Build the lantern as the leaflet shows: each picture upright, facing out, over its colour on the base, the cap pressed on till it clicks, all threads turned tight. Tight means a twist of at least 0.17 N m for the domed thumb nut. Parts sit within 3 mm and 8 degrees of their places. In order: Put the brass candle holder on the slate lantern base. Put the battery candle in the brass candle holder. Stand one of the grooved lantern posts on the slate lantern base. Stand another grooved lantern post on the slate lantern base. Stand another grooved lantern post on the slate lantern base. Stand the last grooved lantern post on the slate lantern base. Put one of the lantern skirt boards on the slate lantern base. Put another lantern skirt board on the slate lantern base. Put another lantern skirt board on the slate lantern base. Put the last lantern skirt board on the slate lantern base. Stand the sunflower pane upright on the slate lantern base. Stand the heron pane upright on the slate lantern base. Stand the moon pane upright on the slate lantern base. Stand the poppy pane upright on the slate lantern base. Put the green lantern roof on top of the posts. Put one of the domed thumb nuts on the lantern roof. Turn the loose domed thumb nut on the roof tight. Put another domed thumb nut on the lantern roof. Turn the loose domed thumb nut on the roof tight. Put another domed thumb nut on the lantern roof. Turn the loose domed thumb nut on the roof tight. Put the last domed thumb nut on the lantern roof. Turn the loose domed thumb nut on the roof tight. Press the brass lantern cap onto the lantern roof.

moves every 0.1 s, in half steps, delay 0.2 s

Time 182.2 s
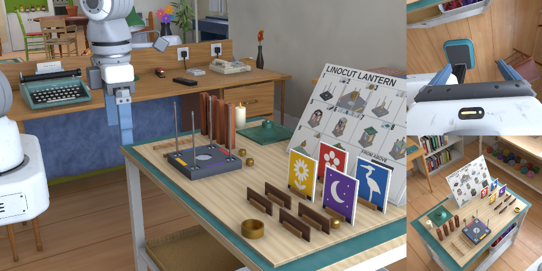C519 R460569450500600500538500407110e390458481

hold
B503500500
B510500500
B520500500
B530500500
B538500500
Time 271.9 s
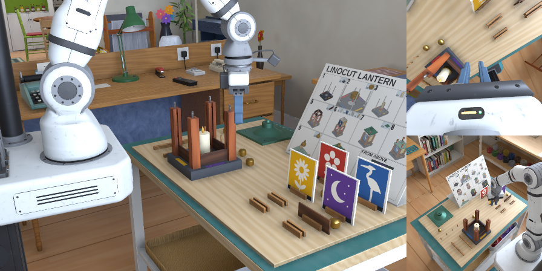C519 R521592527499600501490501400020e460464512

R578548398498560501500
R578550398500560500500
R578550398499562498500
R574552401499560498500
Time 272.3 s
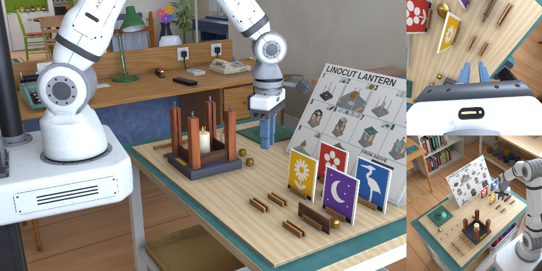C519 R537601506499600500449500414020e476472505

R563564414498552499500
R552574432498540499500
R532570458499524498500
R514554482500512500500
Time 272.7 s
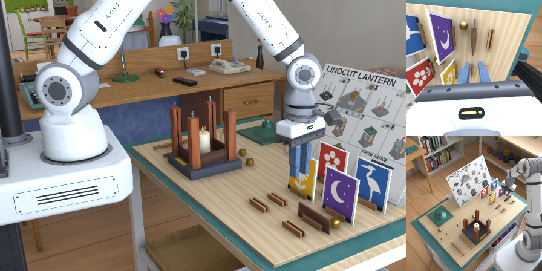C519 R553614485499600500417499444020e494487493

R503530495
hold
R500502500499500498500
R498500501
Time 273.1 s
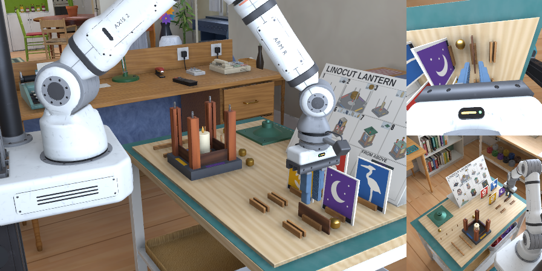C519 R556623481499600500413499451020e498492491

hold
R500502500
R500516500
R500532500
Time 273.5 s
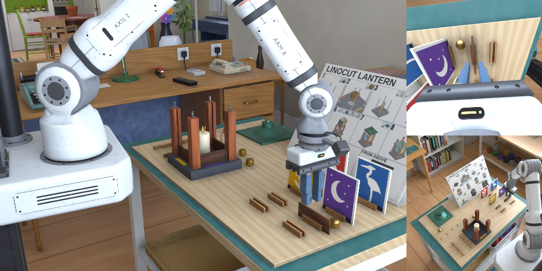C519 R556623481500600500413500451020e498492491

R500540500
R502534499
R500520500
hold
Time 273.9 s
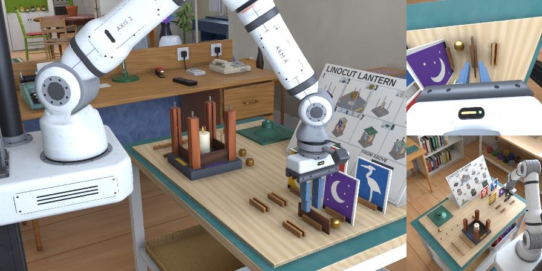C519 R556630481500600500413500451020e502496490

hold
R500500500500500500480
hold
hold
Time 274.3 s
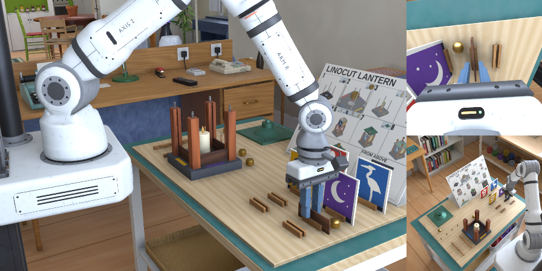C519 R556631481500600500413500451020e502497490

hold
hold
hold
R498478501
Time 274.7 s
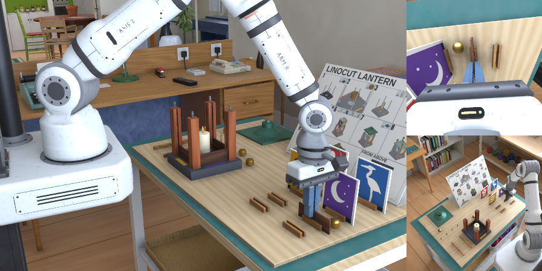C519 R556631481500600500413500451003e502497490

R497452503
R486422518500492500500
R471408539500482500500
R453414569500470500500
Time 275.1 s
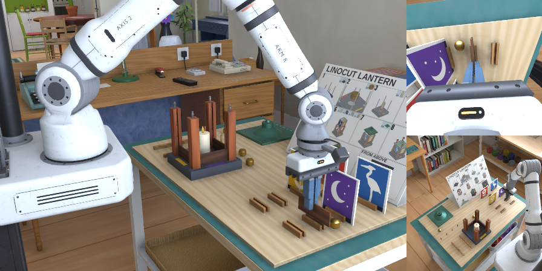C519 R555625482500600500413500451003e500494490

R436430590501460502500
R429442603501454502500
R427444605501454502500
R427446605500454500500
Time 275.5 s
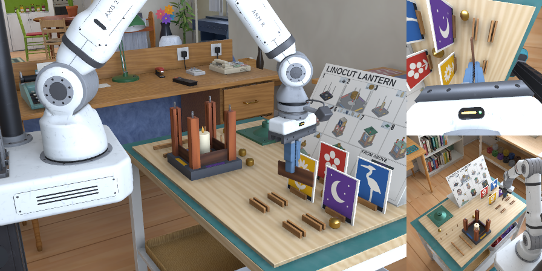C519 R545609496500600500427500432003e487480498

R427448603500452500500
R427450605501452502500
R425450606501452502500
R426452608502452501500
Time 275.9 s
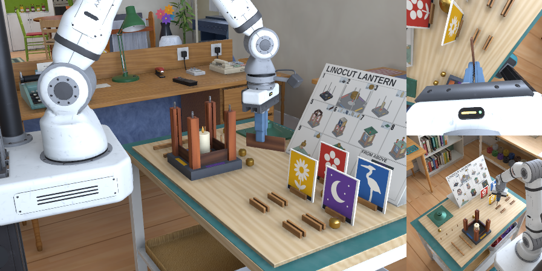C519 R530597518500600499453499412003e471469509

R426454608502452501500
R426456608501452502500
R426456608501452502500
R426458609501452502500
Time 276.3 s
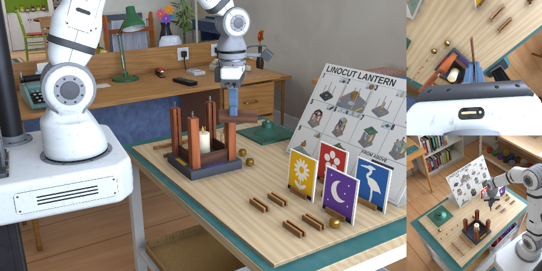C519 R515588539500600499486499401003e455463515

R424460610502452501500
R424462610502450501500
R426468608500452500500
R437500594500458500500
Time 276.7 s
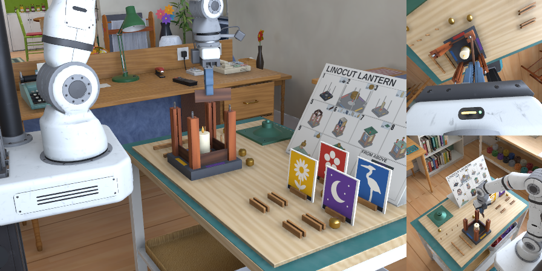C519 R497578564500600499524499403003e442460519

R450536576502466501500
R473554545502480501500
R491550519
R499530504
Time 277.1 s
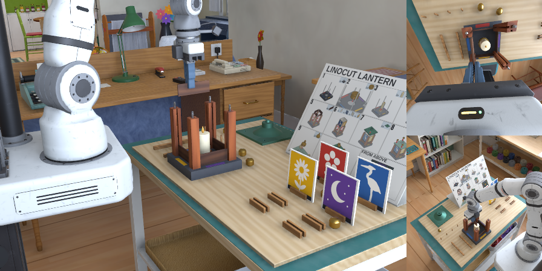C519 R487581579500600499546499411003e441461524

hold
hold
hold
R500508500
R499518498499500502500
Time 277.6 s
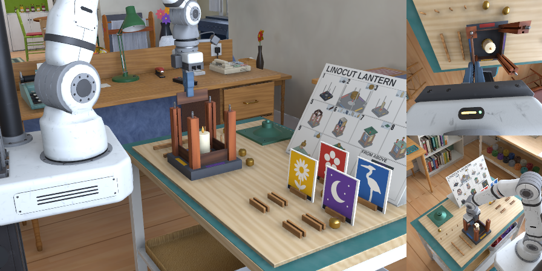C519 R487586580500600500547500412003e444462529

R499528498
R500534500
R500550500
R500570500
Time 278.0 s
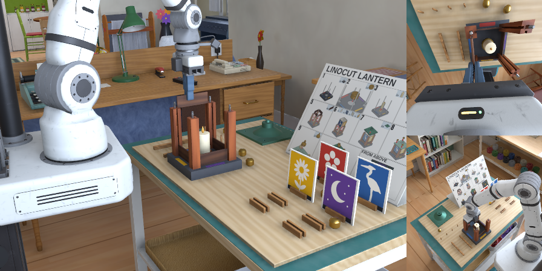C519 R487590580499600499547500412003e446463531

R500586500
R500594500
R500592500
R500584500
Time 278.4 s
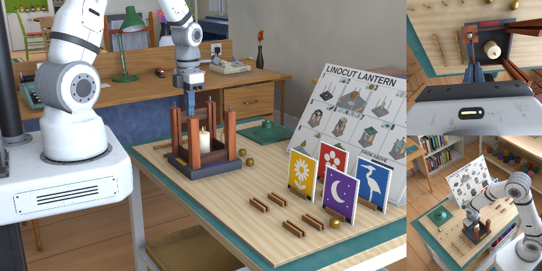C519 R487603580499600499547500412003e453468539

R500564500
R500544500
R500526500
R500516500
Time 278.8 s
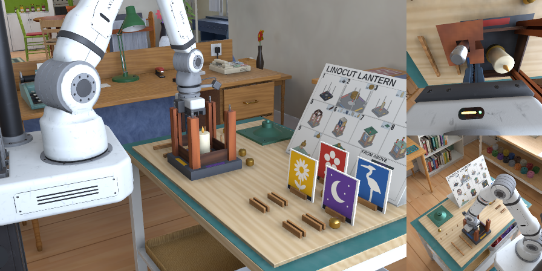C519 R486620580499600499547500412003e462477550

R500508500
hold
hold
R500500500500500500512
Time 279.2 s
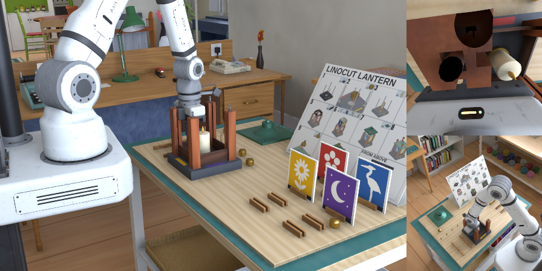C519 R487624580499600499547500412003e464480552

hold
hold
hold
hold
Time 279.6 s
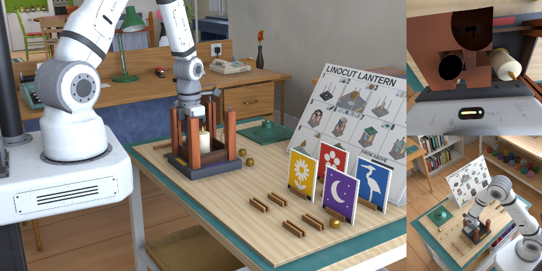C519 R487624580499600499547500412015e464480552

hold
R500478500
R500454500
R499422498
R498398499
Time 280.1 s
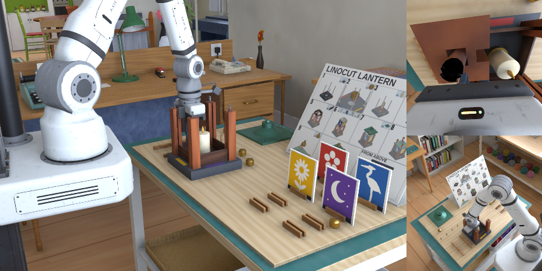C519 R487622580499600499547500412015e463479551

R500378500
R501372498500498500500
R513374488500492500500
R528390474498482501519
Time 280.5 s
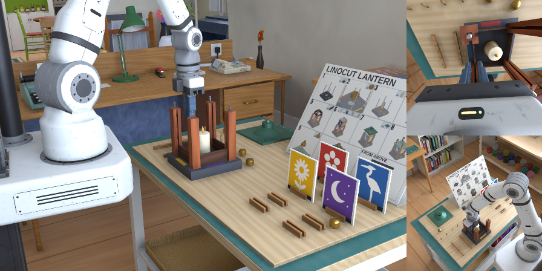C519 R487600580500600500547500412015e453468539

R558434447498462501500
R583482423500446500500
R596512411500438500500
R598522411500436500500
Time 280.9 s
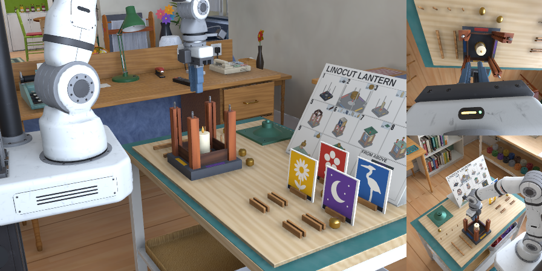C519 R495582572500600500563500422020e444461525

R597524409498436501500
R599524408498436499500
R599524408499436498500
R597524409499436498500
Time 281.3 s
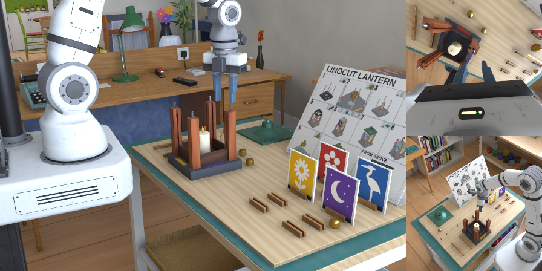C519 R514585554499600500590501457034e453463521

R597524409499436498500
R597526409499436498500
R597526409499436498500
R596528411498438499500
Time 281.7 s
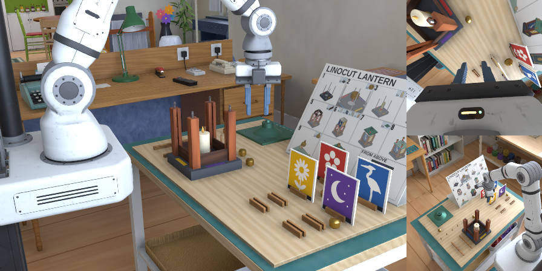C519 R534590536499600500600501501034e466468517

R585542423498446499500
R568558438499456498500
R541560462499472498500
R518550483499488498500
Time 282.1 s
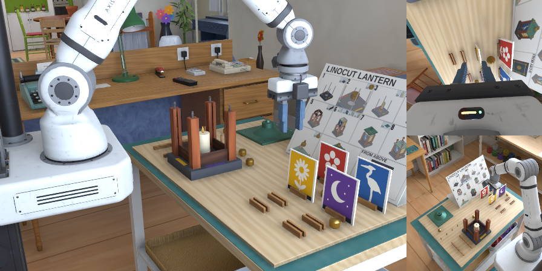C519 R552596519499600500591501541034e481476511

R503528497
hold
R499500498500500500500
hold
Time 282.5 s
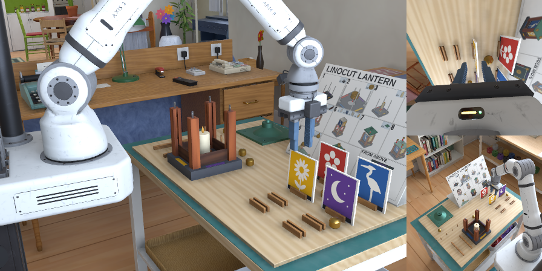C519 R556605516500600500587500549034e489482509

R500500500
R500504500
R500522500
R500540500
R502550499
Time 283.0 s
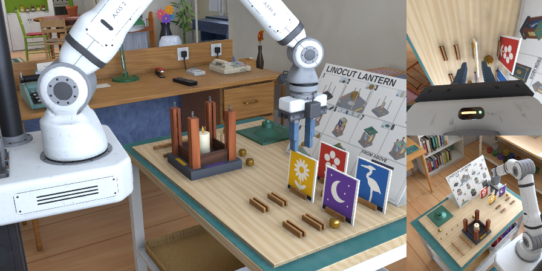C519 R556606516500600500587500549034e490483509

R502546499
R500528500
hold
hold
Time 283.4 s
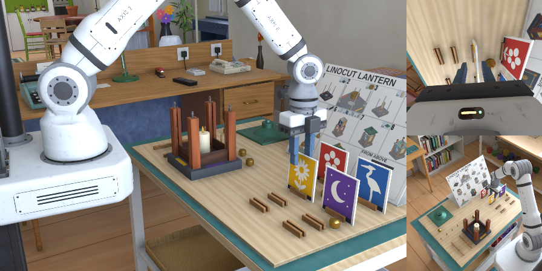C519 R556615515499600500587501549034e494487510

R500498500500500500466
hold
hold
hold
hold
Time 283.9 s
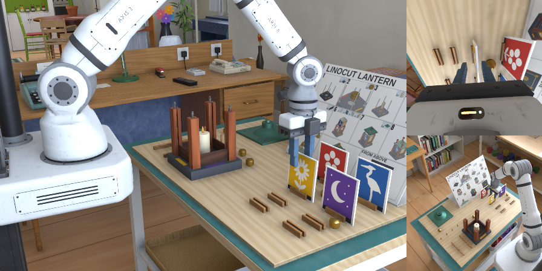C519 R556615516499600500587500549026e495487510

hold
hold
hold
hold
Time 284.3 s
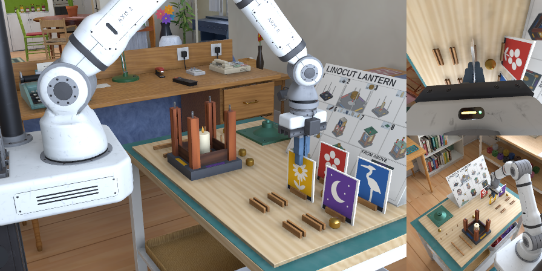C519 R556615516499600500587500549003e495487510

hold
R498480501
R496454501
R482424511
R463410523
R434412541
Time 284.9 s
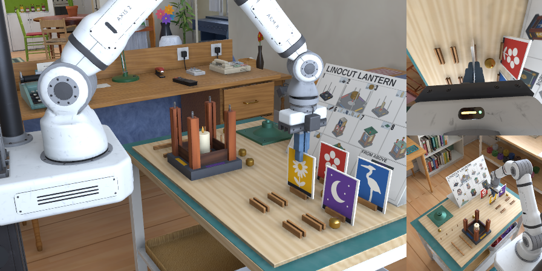C519 R556609516500600500587500549003e489482510

R413424555
R403434562500502500500
R399438563
R399440563
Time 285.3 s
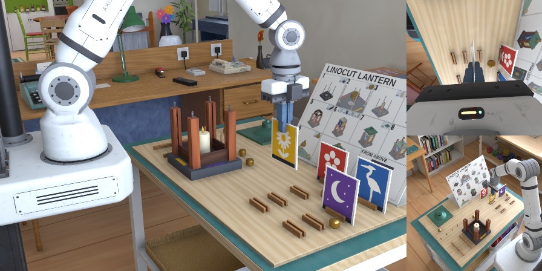C519 R542592525500600500587500549003e471470513

R399440563
R399440563
R399440563
R400440565501502502500
